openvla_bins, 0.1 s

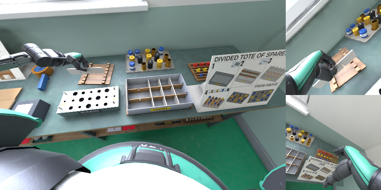R 362 -226 129, 2 52 85, 14 -84 52, 96, tips 15 -12 123, 21 106 124, 4 106 125, -13 107 122, -28 104 102. L -336 -151 557, 4 42 91, -13 90 -41, 0, tips 17 -43 121, 21 -58 124, 3 -55 122, -10 -40 66, -21 -39 60. Base. Head 8 53. Camera 521, -1 -53 -85

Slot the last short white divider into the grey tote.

128 128 128 128 128 128 255 128 128 128 128 128 128 128 128 128 128 128 128 128 128 128 128 128 128 128 128 128 0 128 128 128 128 128 128 128 128 128 128 128 128 128 128 128 128 128 128 128 128
